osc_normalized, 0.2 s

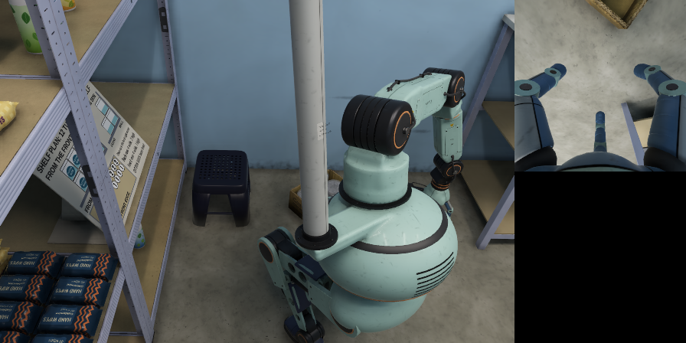R 63 -500 233, -1 -1 -100, 18 -98 1, 109, tips 0 -62 147, 54 31 147, -54 31 147. Base. Camera -526 622 1393, 64 -39 -66, -51 -86 2

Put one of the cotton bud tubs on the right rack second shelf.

[0.000, 0.000, 0.000, 0.000, 0.000, 0.000, -0.54, 0.000, 0.000, 0.000, 0.000, 0.000, 0.000, 0.000, 0.000, 0.000, 0.000, 0.000, 0.189]
